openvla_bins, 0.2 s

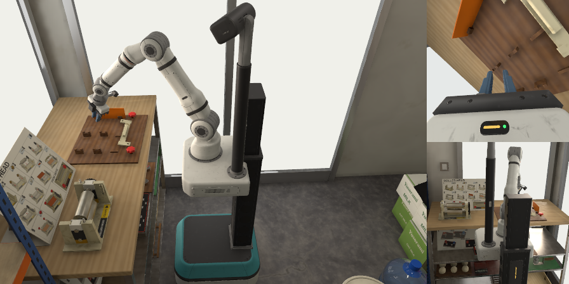R -601 -126 1700, -37 59 72, 69 70 -21, 22. Base. Camera 1099, 1 -78 -62

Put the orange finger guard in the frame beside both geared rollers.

121 105 163 105 174 146 51 128 128 128
